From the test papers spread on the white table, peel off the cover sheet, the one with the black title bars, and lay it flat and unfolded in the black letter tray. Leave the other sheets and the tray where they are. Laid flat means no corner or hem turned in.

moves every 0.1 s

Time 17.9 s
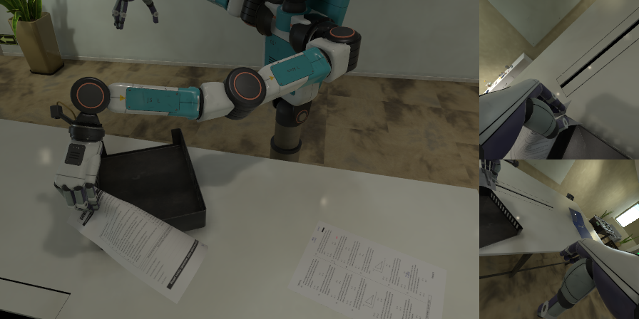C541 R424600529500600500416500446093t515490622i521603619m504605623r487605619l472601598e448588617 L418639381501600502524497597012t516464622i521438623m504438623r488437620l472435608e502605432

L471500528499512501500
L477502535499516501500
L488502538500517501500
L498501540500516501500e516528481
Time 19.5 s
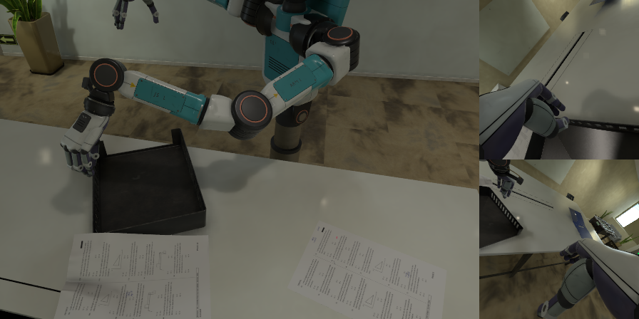C541 R424600529500600500416500446093t515490622i521603619m504605623r487605619l472601598e448588617 L413641410501600501561499579012t516464622i521438623m504438623r488437620l472435608e506618429

hold
hold
hold
hold
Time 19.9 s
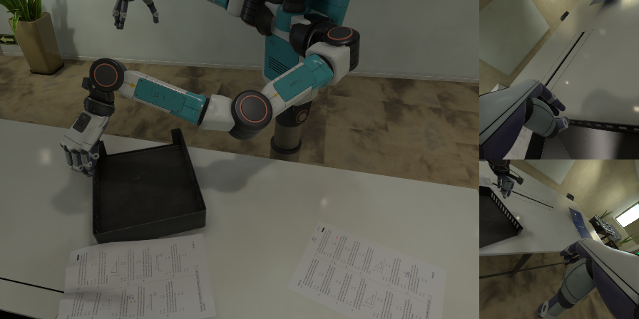C541 R424600529500600500416500446093t515490622i521603619m504605623r487605619l472601598e448588617 L413641410501600501561499579012t516464622i521438623m504438623r488437620l472435608e506618429

hold
hold
hold
hold
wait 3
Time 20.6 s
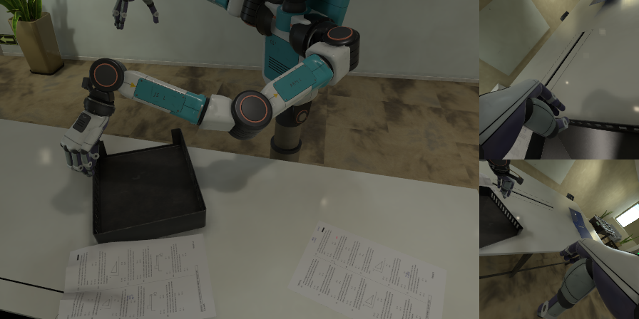C541 R424600529500600500416500446093t515490622i521603619m504605623r487605619l472601598e448588617 L413641410501600501561499579012t516464622i521438623m504438623r488437620l472435608e506618429

L509499493500496500500t499504500i500499500m500498500r500499499l501499500
L518499486500492500500t499508499i500495500m500495499r500495499l501495500
L526499480500490500500t499511499i500492500m500492499r500492500l500492500
L531499476500488500500t499512500i500489500m500490500r500490500l500491500
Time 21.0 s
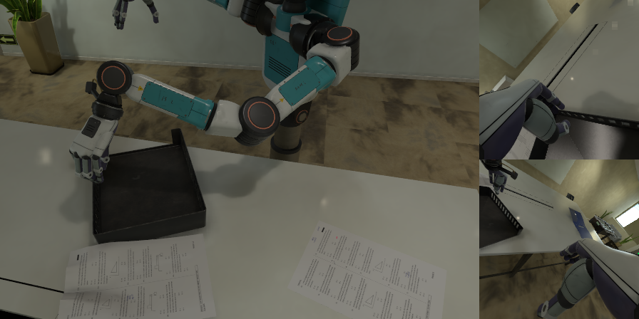C541 R424600529500600500416500446093t515490622i521603619m504605623r487605619l472601598e448588617 L421640403500600500551499586026t515473622i521432623m504431622r488431619l472429608e511620425

L535499473501485500500t499512500i500489499m500489500r500489500l500489499
L538498471501484500500t500511500i500489500m500489500r500489500l500490498
L540499469500483499500t500511500i500489500m500489500r500489500l500491498
L540499469500483499500t500511500i500489500m500489500r500489500l500491498e523501484
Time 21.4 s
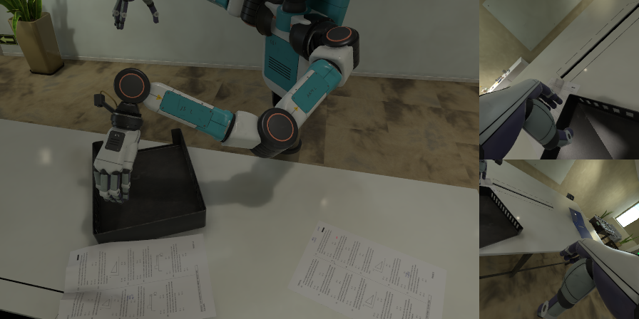C541 R424600529500600500416500446093t515490622i521603619m504605623r487605619l472601598e448588617 L437640390500600501528499596054t515487622i522417623m504417623r488417619l472417606e520623417

L539502470500484499500t500512500i500489499m500489500r500489500l500492497
L539504470500485499500t500512500i500489499m500489500r500490500l500492497
L539507469501486500500t500511500i500490498m500489500r500492500l500492497
L539509470501487500500t500511500i500490497m500489500r500489500l500492497
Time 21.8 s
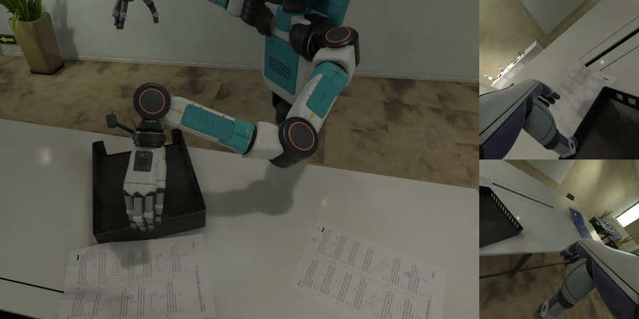C541 R424600529500600500416500446093t515490622i521603619m504605623r487605619l472601598e448589617 L454642376500600502506498600083t515501622i522404621m504403623r488404620l472407603e531625411

L539512471500488500500t500510500i500491497m500490500r500492501l500492496
L537514472500489500500l499493496
L534515474500490499500r500498500e525504492
L530514476500492499500r500497499
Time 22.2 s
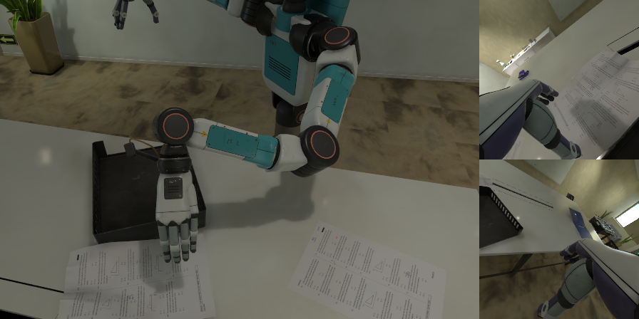C541 R424600529500600500416500446093t515490622i521603619m504605623r487605619l472601598e448589617 L469649364500600502490498599093t515510622i522396619m504395623r487397620l472399599e542628407

L525512481500493500500
L519508485500495500500
L511505492500497500500
hold
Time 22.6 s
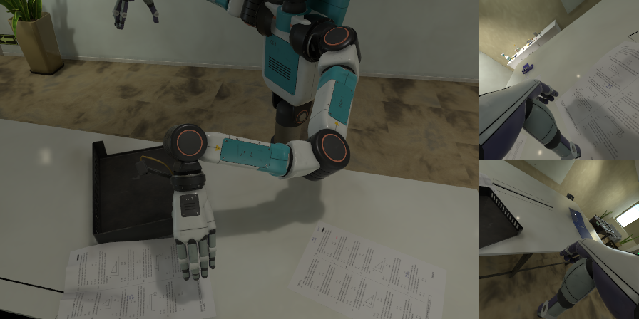C541 R424600529500600500416500446093t515490622i521603619m504605623r487605619l472601598e448589617 L476652358499600502483498599093t515510622i522396619m504395623r487395619l471398598e548629406

hold
hold
L501510500
L501521500499499499500
L501529500499498499500
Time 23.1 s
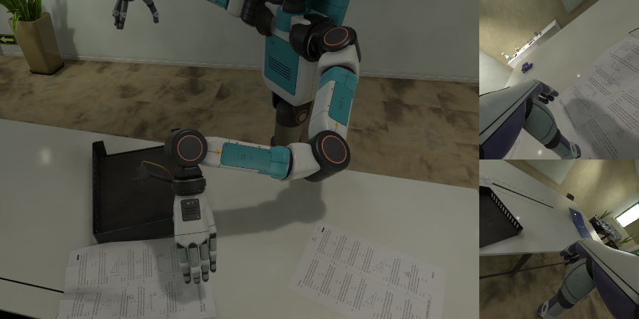C541 R424600529500600500416500446093t515490622i521603619m504605623r487605619l472601598e448589617 L476657358500600502483498598093t515510622i522396619m504395623r487395619l471398598e548631406

L501530500499498500500
L502526500500498500500
L501519500
L500510500
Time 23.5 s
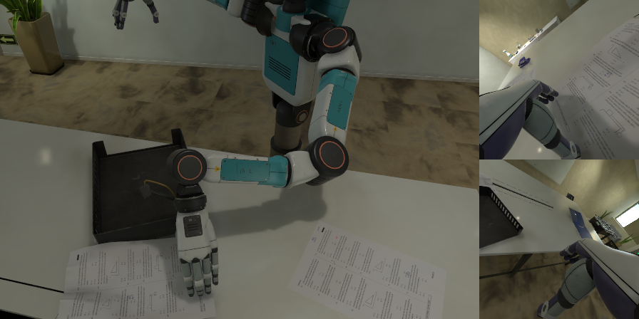C541 R424600529500600500416500446093t515490622i521603619m504605623r487605619l472601598e448589617 L477668358500600501480499598093t515510622i522396619m504395623r487395619l471398598e549636408

hold
hold
hold
L500501500
L500502500
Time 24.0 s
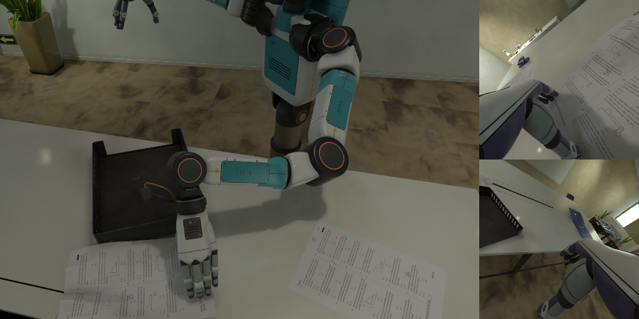C541 R424600529500600500416500446093t515490622i521603619m504605623r487605619l472601598e448589617 L477669358500600501480499598093t515510622i522396619m504395623r487395619l471398598e549636408

L501503501
L501503501
L501502500
L500502500
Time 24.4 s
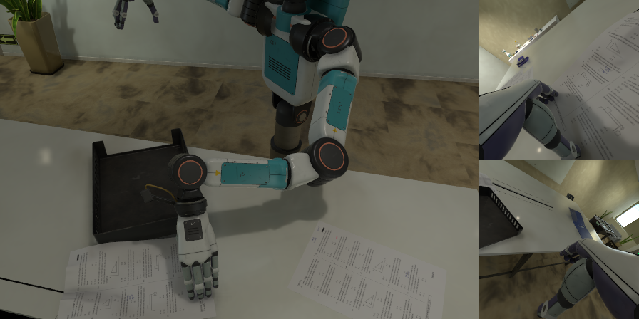C541 R424600529500600500416500446093t515490622i521603619m504605623r487605619l472601598e448589617 L477670358500600501480499598093t515510622i522396619m504395623r487395619l471398598e549637408

L500503500
L500503500
L500503500
L500503500
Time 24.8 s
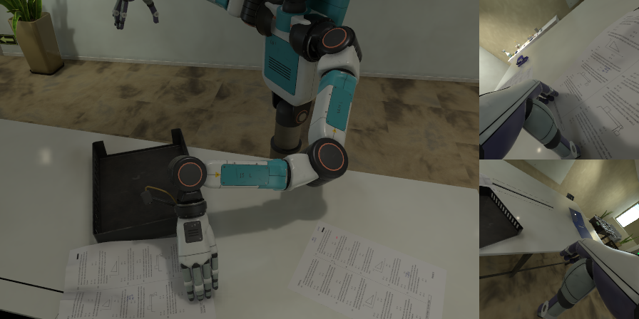C541 R424600529500600500416500446093t515490622i521603619m504605623r487605619l472601598e448589617 L476671358500600501480499598093t515510622i522396619m504395623r487395619l471398598e549637409

L501504500
L501506500m501500500
L500500500
L500499500501500500500m501500501
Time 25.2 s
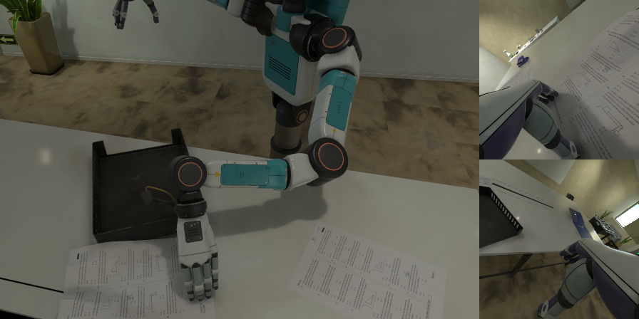C541 R424600529500600500416500446093t515490622i521603619m504605623r487605619l472601598e448589617 L477672358500600500480500598093t515510622i522396619m504395622r487395619l471398598e549637409

hold
L501500500
hold
hold
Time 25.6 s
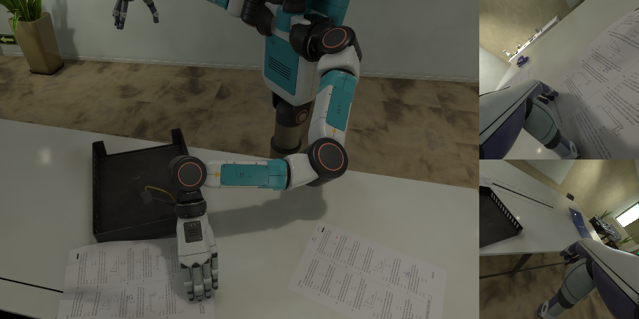C541 R424600529500600500416500446093t515490622i521603619m504605623r487605619l472601598e448589617 L476671358500600501480499598093t515510622i522396619m505395623r487395619l471398598e549637409

Lm499501500
hold
L501501500
L501502500
hold
hold
L500502501
Lm499501500
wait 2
L501502500t500497500i500503501m500504500r500503500l500502501
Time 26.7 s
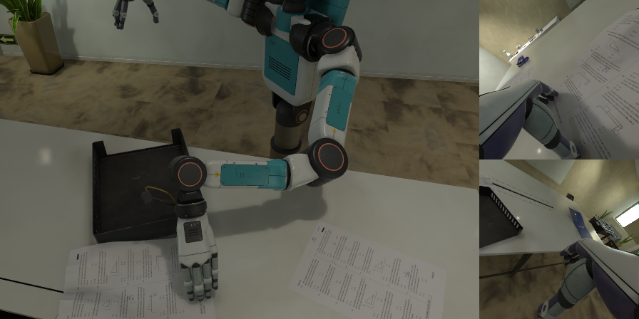C541 R424600529500600500416500446093t515490622i521603619m504605623r487605619l472601598e448589617 L476672358500600500480500598093t515510622i522396619m504394623r487395619l471398598e549637409

L501503500t500493500i500506502m500507500r500507500l500504502
Lt500490500i499509502m500510500r500510500l501507503
Lt500488500i499510502m500512500r500511500l501506503
Lt500488500i500509502m500513501r500510500
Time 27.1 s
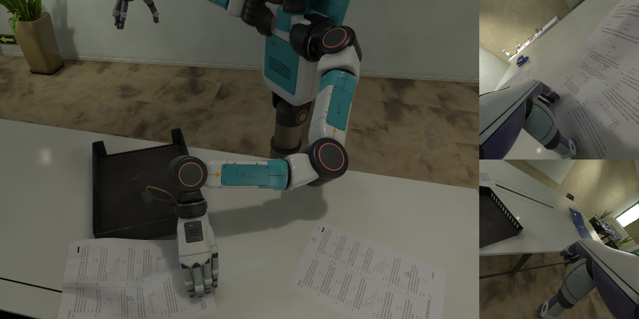C541 R424600529500600500416500446093t515490622i521603619m504605623r487605619l472601598e448589617 L477671358500600501480499598080t515500622i521407622m504404622r487407620l472405602e549637409

Lt500488500i500507502m500514501r500510500l500503502
Lt500489500i500508501m500512501r500504500l500505502
Lt501496500i500507500m500501500r500505500l500507503
L500504501t501482499i500514500m500504500r500504500l500508503
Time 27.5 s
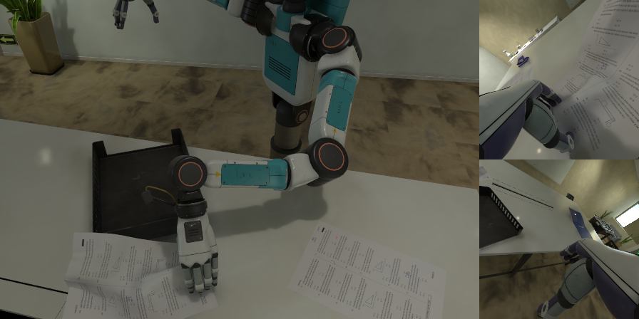C541 R424600529500600500416500446093t515490622i521603619m504605623r487605619l472601598e448589617 L477671358500600500480500598062t515491622i521417623m504412623r488415620l472412605e549637409

L500503501t503467493i500522498m501509499r500505500l500507502
Lt504462490i499523497m501513499r500505500l500506502
L500503500t503474491i499518496m500513498r500507500l500507501
Lt500495499i500507499m500507500r500508500l500508501
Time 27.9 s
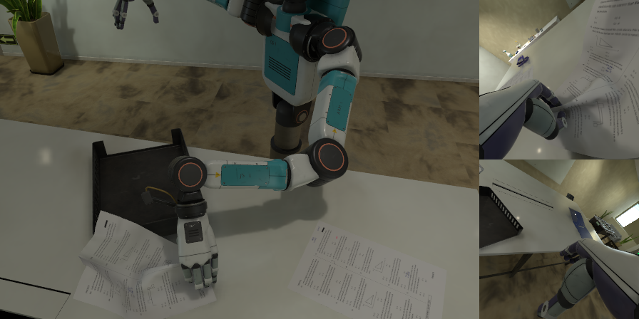C541 R424600529500600500416500446093t515490622i521603619m504605623r487605619l472601598e448589617 L477672358500600501480500598007t518455613i520440620m504426621r488422620l472421607e549637409

Lt499511505i500499501m500501501r500508500l500507501
Lt498512506i500500501m500503501r500507500l500506501
Lt499510504i500499501m500503501r500508500l500508501
Lt499506502r500508500l500508500
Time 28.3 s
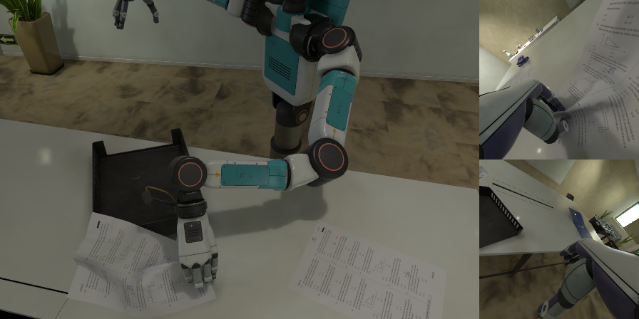C541 R424600529500600500416500446093t515490622i521603619m504605623r487605619l472601598e448589617 L477671358500600500480500598018t516467620i520439622m504428622r488432620l472430608e549637409

Lt500498503i500507499m500507501r500487500l501487498
Li500507499m499507501r501484502l502486498
Li500504500m499507501r501484501l502486498
Lt500495501i501497501m500507501r500484499l500490497
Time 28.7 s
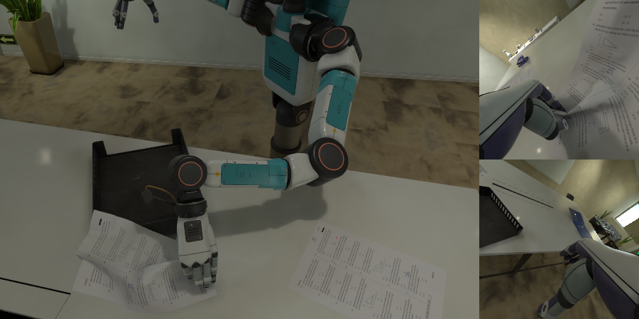C541 R424600529500600500416500446093t515490622i521603619m504605623r487605619l472601598e448589617 L477671358500600501480499598011t516466622i520445621m503435623r488417621l474417606e549637409

Lt500493500m501508500r499484498l499491497
Lt500492499m501508500r499484497l499492497
Lt500492498m501509499r499484496l499493497
Lt500495497m501511497r499486496l499493497
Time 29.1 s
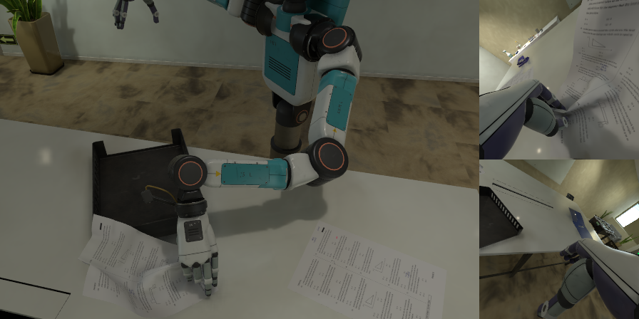C541 R424600529500600500416500446093t515490622i521603619m504605623r487605619l472601598e448589617 L477671358500600500480500598007t517462623i521441622m504440624r487395617l472406602e549637409

Lt500499498m501513495r499490497l498492496
Lt499501499m500510495r499493498l498491495
Lt499501500m500501498r499494498l498493496
Lm500498500r500495498l498493496
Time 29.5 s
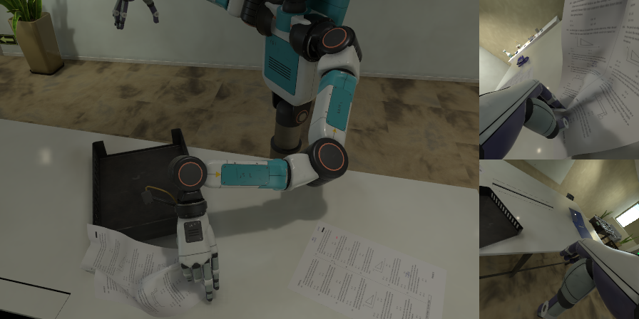C541 R424600529500600500416500446093t515490622i521603619m504605623r487605619l472601598e448589617 L477671358500600501480499598005t518463622i521442622m504444622r486385614l470396597e549637409

Lt498501501m500497501r500495498l498494495
Lt498500500m500498501r500496498l498494496
Lt497499499r500496498
Lt497498497r500497498
